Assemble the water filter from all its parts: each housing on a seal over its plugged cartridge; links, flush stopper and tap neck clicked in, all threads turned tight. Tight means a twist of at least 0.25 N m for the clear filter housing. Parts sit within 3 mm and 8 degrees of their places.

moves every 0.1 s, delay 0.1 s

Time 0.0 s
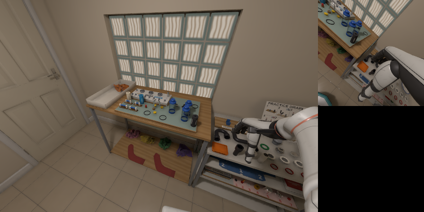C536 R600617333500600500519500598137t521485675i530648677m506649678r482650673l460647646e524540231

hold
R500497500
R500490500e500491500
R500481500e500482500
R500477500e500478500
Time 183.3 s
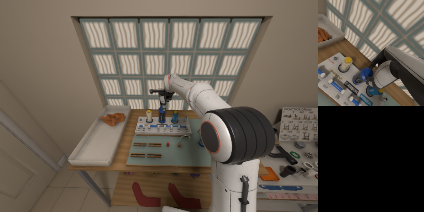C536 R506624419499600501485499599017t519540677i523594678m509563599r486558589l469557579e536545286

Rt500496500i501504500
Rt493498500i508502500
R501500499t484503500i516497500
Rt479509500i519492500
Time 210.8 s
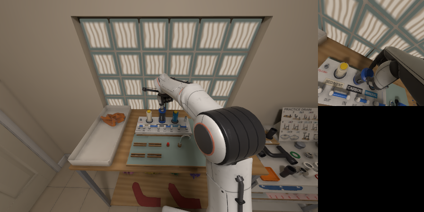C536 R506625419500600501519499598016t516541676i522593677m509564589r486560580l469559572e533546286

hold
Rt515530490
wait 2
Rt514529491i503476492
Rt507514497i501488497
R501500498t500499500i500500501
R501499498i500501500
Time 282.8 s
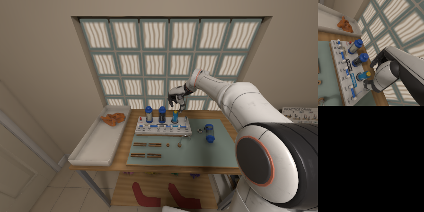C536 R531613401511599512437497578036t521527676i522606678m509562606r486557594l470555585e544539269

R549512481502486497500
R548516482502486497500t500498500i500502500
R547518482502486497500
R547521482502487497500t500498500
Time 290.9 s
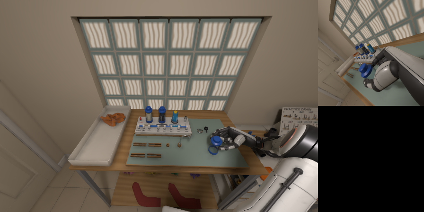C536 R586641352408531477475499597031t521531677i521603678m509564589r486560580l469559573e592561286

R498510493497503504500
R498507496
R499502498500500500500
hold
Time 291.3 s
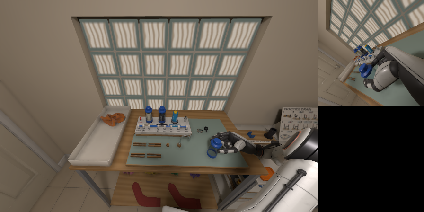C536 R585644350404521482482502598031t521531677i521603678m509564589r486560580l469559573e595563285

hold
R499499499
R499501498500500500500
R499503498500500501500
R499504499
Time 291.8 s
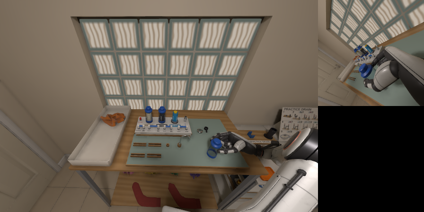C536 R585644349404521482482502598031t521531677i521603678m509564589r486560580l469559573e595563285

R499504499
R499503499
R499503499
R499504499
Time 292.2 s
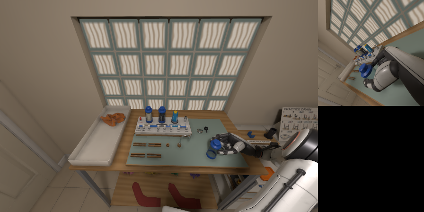C536 R585646349404520482482502598031t521531677i521603678m509564589r486560580l469559573e596564286

R499504499
R499498499
R499498499
hold
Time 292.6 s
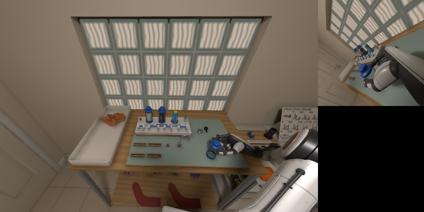C536 R585647349404520482482501598031t522531677i522603678m509564589r486560580l469559573e596565286

hold
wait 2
R499498499t501514498i502486498
R499497499t500504499i500496499
Rt500499500i500501500
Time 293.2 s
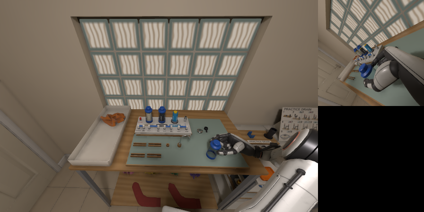C536 R585647349404520482482502598032t521531677i521603678m509564589r486560580l469559573e596565286

Rt500499500i500501500
Rt500498500i500502500
Rt500498500i500502500
Rt500493500i500506500m500499503r500499502l500499502
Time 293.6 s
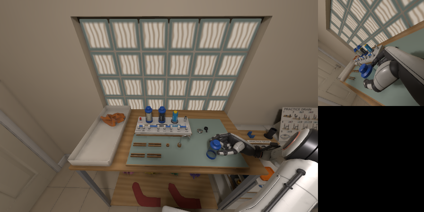C536 R585646349404520482482502598035t521528677i521606678m509564589r486560580l469559573e596564286

Rt501491500i501507500m500499508r500499505l501497504
Rt501493500m500499508r500498505l501497508
Rm500500509r500498509l501499505
R501499500i500501500m500500508l500499503
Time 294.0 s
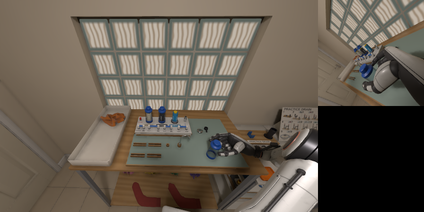C536 R585646349404520482482502598046t522520677i522613678m509562597r486558585l469556578e596564286

R508497501t500498500i500502500m500500507r500499506l500500502
R514494502l500500502
R517491503t500496500i500504500m500500502r500500503l501500502
R517489503t500497500i500502500l501500502
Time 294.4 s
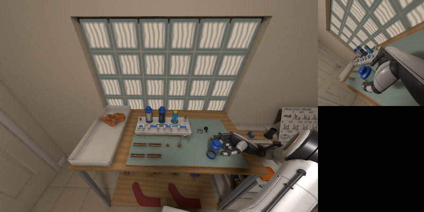C536 R590645350404520482482502598049t522518677i522615678m509562604r486557592l469556581e597565286

R517484502t500495500i500505500l501500502
R515481502t500498500i500502500l500500502
R512482501t500496500i500504500
R508486501
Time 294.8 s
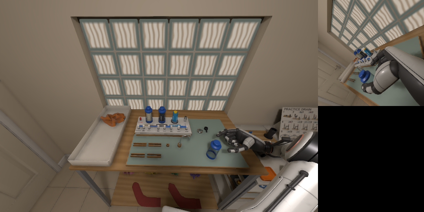C536 R597638352404520482482502598055t522514677i522619678m509562605r486557593l470556584e598566285

R504492500
hold
hold
hold
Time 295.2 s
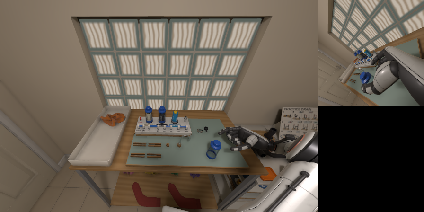C536 R599635352404520482482502598058t522512677i522621678m509562605r486557593l469556584e598566285

hold
hold
R498499500
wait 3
Rt500499500i500502500
Rt500492501i500509501
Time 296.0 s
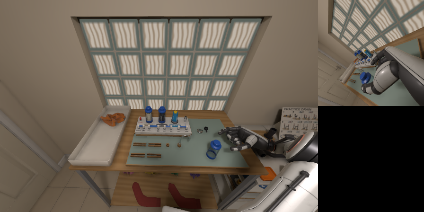C536 R599635352404520482482502598059t522512677i522621678m509562605r486557593l469556584e598566285

Rt500483501i500517501
Rt500477499i500519500
Rt500480498i500517498
Ri500510498
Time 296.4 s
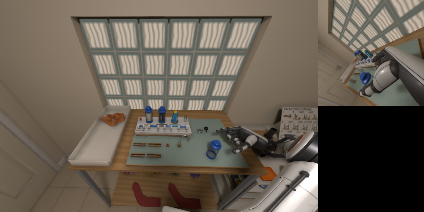C536 R599635352404520482482502598089t522492677i521641678m509562605r486557593l469556584e598566285

Rt500496499i500505498
hold
hold
hold
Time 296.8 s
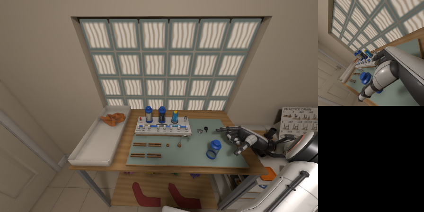C536 R599635352404520482482502598099t522485675i521648676m509562605r486557593l469556584e598566285

hold
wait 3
R498491502t500503501i500494502
R497483505t500504501i500492502
R495484508502499495500t500504501
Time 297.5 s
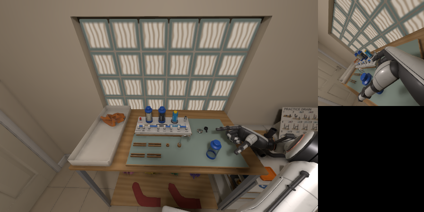C536 R598633353404520482482502598097t522486676i521645677m509562605r486557593l469556584e598565285

R494490510503497491500t500506501i500494501
R494493512503497491500t500506500
R494495513503498492500i500495500
R493496512502498492500t500504500
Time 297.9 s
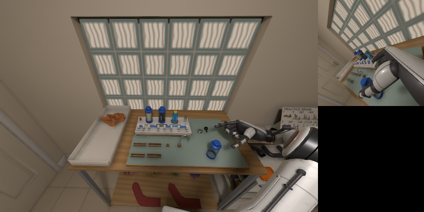C536 R596629358407532479478500598086t522493677i521638678m509562605r486557593l469556584e594562285

R493496512502498492500t500505500i500496500
R493496512503498492500t500506500i500497500
R494496512502498492500i500496500
R494497512502498492500t500505500i500496500
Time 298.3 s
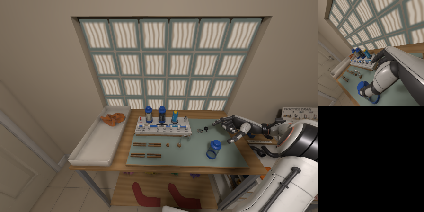C536 R594629363413543477474500597077t522500677i522633678m509562605r486557593l469556584e590560287

R493497512503498492500t500506501i500495501
R493498512503498492500t500520501i501481501m500500497r500501497l501500498
R493498512502498492500t500504500i500497500m500500501r499500500l501500501
R493500512502498493500t499500499
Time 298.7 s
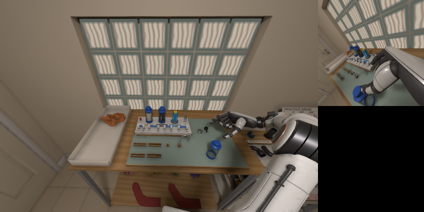C536 R592629369420554475471500596058t522512678i522619679m509562604r486557592l470556583e587559288

R493501512503498492500t499499499i499501499m500500501r500500501l500500501
R493502511503498492500t501518499i501481499m500500497r500501497l500500498
R493503511503498492500t500503500i500498500m499500500r500500501l500499500
R493505511503498492500t500503500i500498500m500500501r500500501l500500501
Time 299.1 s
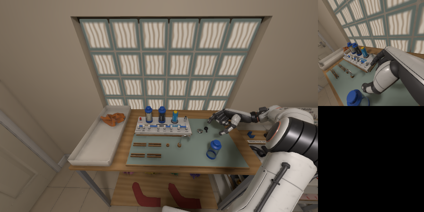C536 R589630375427564474467501594047t522519677i522612678m509562603r486558592l470556583e584558290

R493506512503498493500
R493508511504498493500
R493511511504498492500t500501500l501500500
R493512511504498492500t500503500i500496500
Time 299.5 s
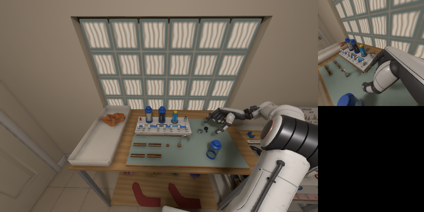C536 R587634380436572475463500593051t521517677i522616678m509562605r486557594l469556585e581558292

R493514512504498493500t501515499i501485499m500500497r500500497l501500497
R494515511504498493500t500503499i500496496m499500500r500500501l501500500
R493516511504498492500t500502495i499497491m500500501r500500501l500500501
R493516511504498492500t499498491i499502491
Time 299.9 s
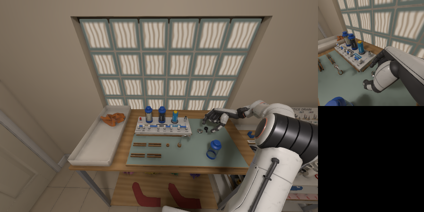C536 R585642386445580477460499592038t522525676i522607676m509562604r486557593l470556584e579558294

R493516511504498492500i500498491
R493516511504498492500t500502494i501498493
R493515511504498493500t501508492i502493492m500500499r500500499l500500499
R493515511504498493500t503514487i502489491m499500500r500500499
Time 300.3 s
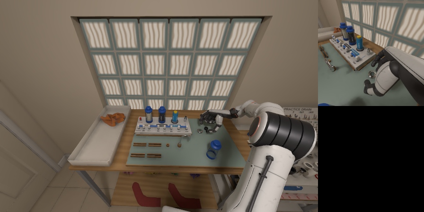C536 R582650391456587479456499590037t522526667i522605664m509562606r486557594l470556585e577559297

R493516511504498492500t501507495i500499500
R493515510504498491500t500508498i501493498m500500497r500500498l501500498
R494515509504498491500t500497498i500502498m501500500r500500501l501500500
R495516507503499495500r500500501
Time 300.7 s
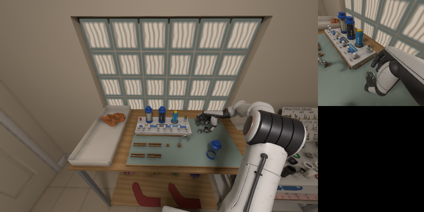C536 R580657397467593482453500588021t523537659i523597660m509562604r486557592l470556583e574559299

R497518504t501496496m500500502
R499512501l500500501
hold
R500499499
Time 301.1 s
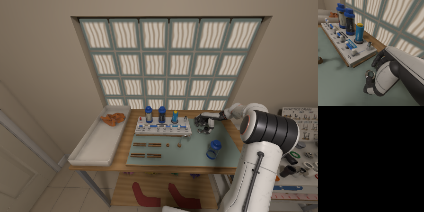C536 R579664399469594483452500588026t524534655i523599657m509562605r486557594l470556585e573561301

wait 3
R500499499
R501499499
hold
hold
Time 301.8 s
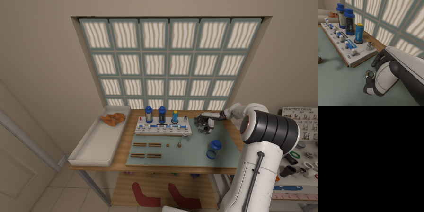C536 R580663399470594484453500588026t524534654i523599657m509562605r486557594l470556585e574561301

hold
R500500499
R500502500500500499500
R500504500499499499500
R500504500499499499500
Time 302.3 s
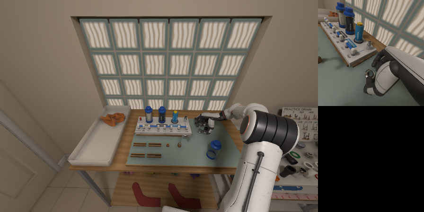C536 R580664399470594484453500588026t524534654i523599657m509562605r486557594l470556585e574561301

R500504499
R500504499
R500504499
R500504499
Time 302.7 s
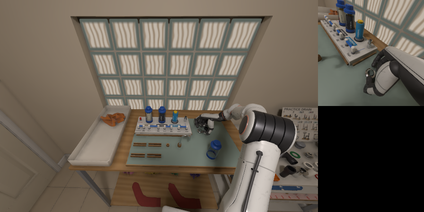C536 R580667399471594482452501588026t524534654i523599657m509562605r486557594l470556585e574562303

R500504499
R500504499
R499504499
R499504499
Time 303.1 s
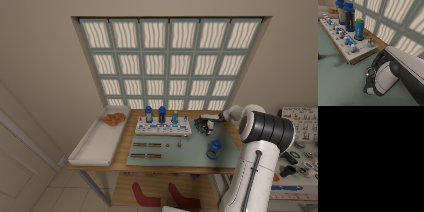C536 R580669399471594483452501588026t524534654i523599657m509562605r486557594l470556585e574563303

R500504499
R500504499
R500499499
hold
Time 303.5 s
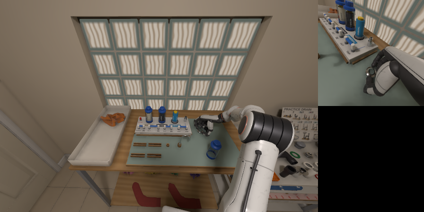C536 R580670399471594483452501588026t524534654i524599656m509562605r486557594l470556585e575563304

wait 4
Rt500504500i500498500
R500499499t500507500i500495500
hold
Rt500499500i500499500
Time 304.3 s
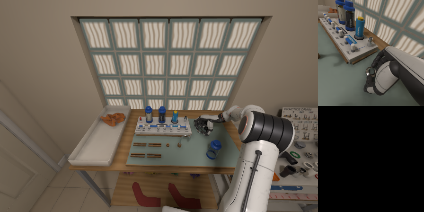C536 R580670399471594483452501588022t524537655i524598657m509562605r486557594l470556585e574563303

Rt500502499i501496498m500500499r500500499l500500499
Rm500500497r500500497l500500497
Rt500504499m500500496r500500496
Rr500501497l501501497
Rm500500498r500501498
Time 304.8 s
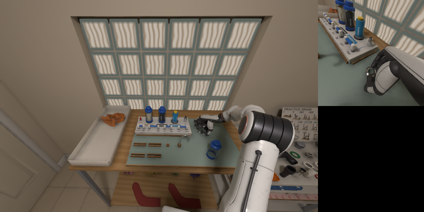C536 R580670399471594483452501588021t524537654i524596656m509562603r486557591l469556582e574563303

hold
Rm500500499
hold
R500499499
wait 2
R499498499
hold
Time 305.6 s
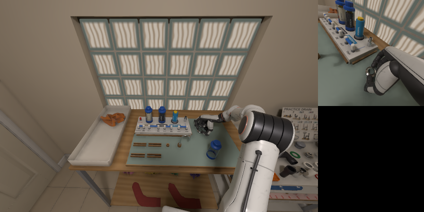C536 R580669399471594483452501588020t524538654i524596656m509562600r486558589l470557581e574563303

hold
Rt501504499i500497500m500500499r500500499l500500499
Rt501505499i500496500m500500498r499500498l500500498
Ri500496499m500500496r499500496l500501497
R500498499t501507498i501495499m500500496r500501496l500501497
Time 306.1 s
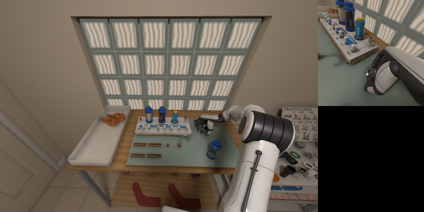C536 R580669399471594483452501588020t524538655i524595656m509562600r486558589l470557580e574563303

R500488499i501494498m500500496r500501496l501501497
R498475501t501508497i501493498m500500496r500501496l501501497
R488463508500502500500t501508497i501492497m500500496r500501496l500501497
R477459516500505500500m500501496l500501497
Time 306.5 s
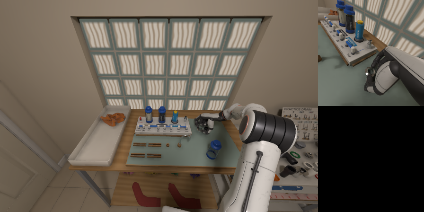C536 R580666399471594483452501588019t524539655i524595656m509562595r486558584l470558577e573561302

R470460521500506500500t501509497i501491497m500501497r500502498
R466464523500506500500t501510497m500501498r499502498
R462473526500507500500i502490496
R461484527501508500500t502511496i502489496r499500500
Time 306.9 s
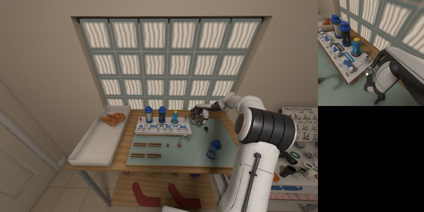C536 R567647408470594485459502591020t524539655i524595657m509563590r486560581l469559573e566556299

R469497521501506500500t502512495i502488495m500500501l501500501
R480505513501504500500t502513495r500500501
R492507505i502487495l501499501
Rt501514495m500500501
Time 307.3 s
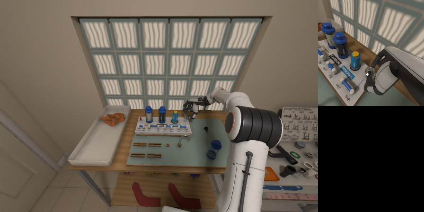C536 R554645418469594487467502595020t524539655i524595657m509563591r485560581l469559574e560556301

Rt501515494i502486494
Rt501511496i502489496m500500499r500501498l500501499
R500499499501500500500t501508497i501492497m500501498l500501498
R501500499502500499500
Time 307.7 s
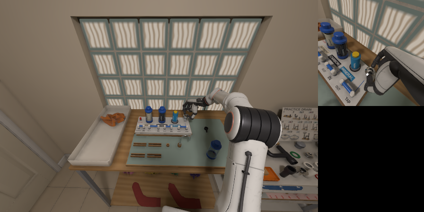C536 R553646418469594488468501595020t524539655i524595657m509563591r486560581l469559574e560556302

R502502499503501499500
R501505499504501499500
R501508499504500499500
R501514499
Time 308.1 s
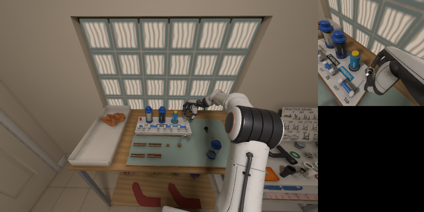C536 R554647419470595492469498595020t524539655i524595657m509564589r486561580l469559572e560555300

R501520499
R500521499
R500518499
R500514498t502509497i502490497
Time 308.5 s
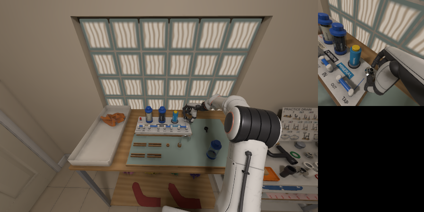C536 R554654419470595494468496595020t524539655i524595657m509564589r486561580l469559572e560557302

R500511498t502511496i502489496
R500505498t502513495i502487495
Rt502514495i502485494
Ri502486494m500500499
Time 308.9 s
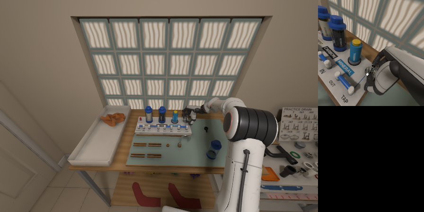C536 R554660419470595494468496595020t524539655i524596657m509564589r486561580l469559572e561558303

Ri503485494
Rt501512496i502487495
R500500498t501505498i501495498m500500501
R499501498t500499500i500501500m500500501
Rt500498500
R500500499t500497500i500502500
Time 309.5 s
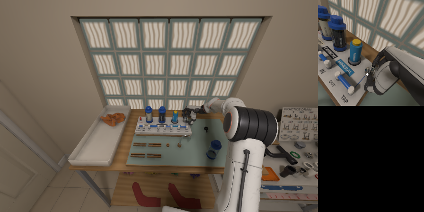C536 R554660419470595494468496595020t524539655i524596657m509564589r486561580l469559572e561558303

R500498499t499497500i499503500
Rt499497500i499504500
Rm500499503r500499502l500499502
Rt500498500i500501500m500499508r500496505l501498505
